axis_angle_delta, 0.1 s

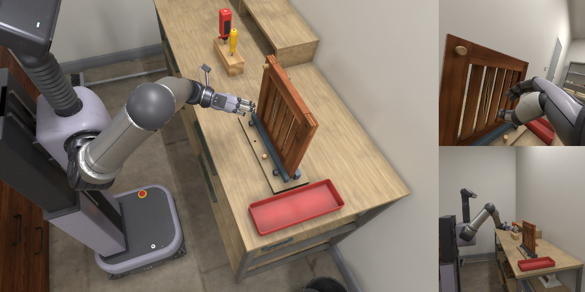R 530 -61 217, 77 -1 -64, 37 -81 45, 26, tips 13 20 105, 20 59 106, 5 59 105, -8 34 55. Base. Camera 260 -578 877, 18 51 -84, 95 -32 1

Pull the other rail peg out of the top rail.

position: 1.1 3.5 4.1; rotation: 0.00 -1.00 0.00 19.7; gripper: 2.7; thumb: 0.0 0.0 0.0; index: 0.0 0.0 0.0; middle: 0.0 0.0 0.0; ring: 0.0 0.0 0.0
base: 0.0 0.0 0.0
